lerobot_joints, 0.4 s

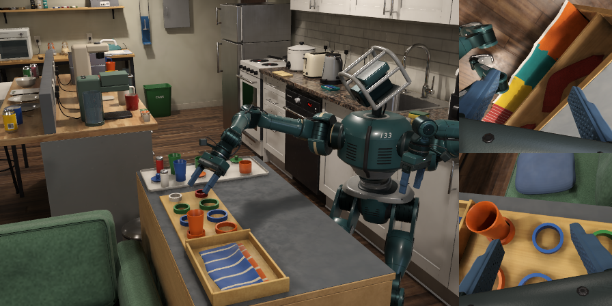R joints 121 56 -121 79 -107 55 51, 646 -459 142, 67 -27 -69, -37 -93 1, 78. L joints 130 54 -105 114 -62 90 -52, 388 204 163, 6 -11 -99, 93 -34 9, 80. Torso joints 267. Base. Camera 1986 420 811, -82 -46 -32, -48 88 -2
{"right_j1.pos": 120.8, "right_j2.pos": 56.2, "right_j3.pos": -121.3, "right_j4.pos": 79.0, "right_j5.pos": -107.3, "right_j6.pos": 55.2, "right_j7.pos": 50.9, "right_grip.pos": 71, "left_j1.pos": 129.9, "left_j2.pos": 54.1, "left_j3.pos": -105.3, "left_j4.pos": 113.8, "left_j5.pos": -61.8, "left_j6.pos": 90.0, "left_j7.pos": -52.1, "left_grip.pos": 73, "t1.pos": 266.9, "forward.pos": 0.0, "left.pos": 0.0, "turn_left.pos": 0.0}

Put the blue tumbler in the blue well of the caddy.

{"right_j1.pos": 129.4, "right_j2.pos": 69.1, "right_j3.pos": -124.0, "right_j4.pos": 91.3, "right_j5.pos": -112.6, "right_j6.pos": 63.1, "right_j7.pos": 53.6, "right_grip.pos": 71, "left_j1.pos": 130.0, "left_j2.pos": 54.1, "left_j3.pos": -105.3, "left_j4.pos": 113.8, "left_j5.pos": -61.7, "left_j6.pos": 90.1, "left_j7.pos": -52.1, "left_grip.pos": 73, "t1.pos": 266.2, "forward.pos": 0.1, "left.pos": 0.2, "turn_left.pos": 0.0}
